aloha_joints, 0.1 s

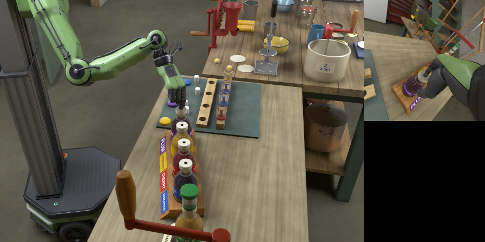R joints 20 36 96 -100 64, 508 -465 183, 3 -3 -100, 32 -95 3, 25, tips 15 18 124, 15 73 124, 6 44 74, -10 40 66. Torso joints 779. Base. Camera 365 -1597 941, 11 80 -59, 99 -14 -1
[0.346, 0.631, 1.681, -1.749, 1.117, 0.26, 0.015, 0.018, 0.124, 0.015, 0.073, 0.124, 0.006, 0.044, 0.074, -0.010, 0.040, 0.066, 0.779, 0.000, 0.000, 0.000]

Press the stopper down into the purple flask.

[0.361, 0.614, 1.634, -1.745, 1.110, 0.28, 0.015, 0.019, 0.124, 0.016, 0.077, 0.125, 0.006, 0.044, 0.074, -0.010, 0.040, 0.066, 0.778, 0.000, 0.000, 0.000]
